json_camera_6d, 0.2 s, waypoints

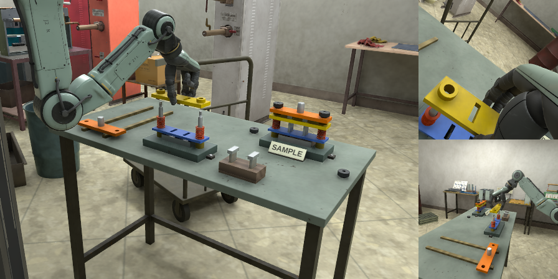R -93 -134 1255, -4 93 36, 56 -28 78, 45, tips 20 25 148, 30 89 149, 8 89 149, -13 51 67. Base. Camera 507, 4 -93 -36
{"arm": {"position": [-0.093, -0.134, 1.255], "rotation": [-0.830, -0.229, 0.508, 0.556, -0.279, 0.783], "gripper": 0.045, "thumb": [0.020, 0.025, 0.148], "index": [0.030, 0.089, 0.149], "middle": [0.008, 0.089, 0.149], "ring": [-0.013, 0.051, 0.067]}, "base": [0.000, 0.000, 0.000]}

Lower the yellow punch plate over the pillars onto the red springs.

{"arm": {"position": [-0.094, -0.128, 1.256], "rotation": [-0.831, -0.228, 0.508, 0.556, -0.279, 0.783], "gripper": 0.030, "thumb": [0.024, 0.066, 0.134], "index": [0.029, 0.068, 0.144], "middle": [0.007, 0.068, 0.142], "ring": [-0.013, 0.051, 0.067]}, "base": [0.000, 0.000, 0.000]}
